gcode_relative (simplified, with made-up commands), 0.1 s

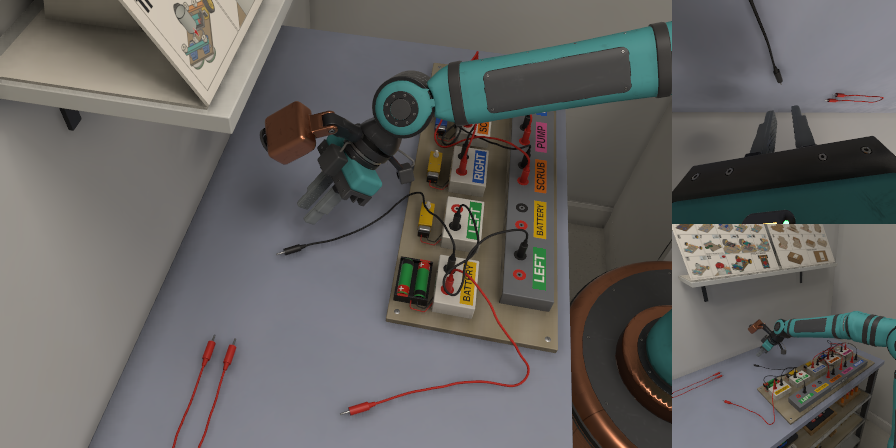R 826 -46 100, 62 22 -75, -33 94 0, 22. Camera 797 587 852, -1 -63 -78, -100 1 0

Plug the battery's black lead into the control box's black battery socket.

G91 G1 X1.8 Y0.5 Z-9.1 A0.0 B-0.1 C0.3 S22.2
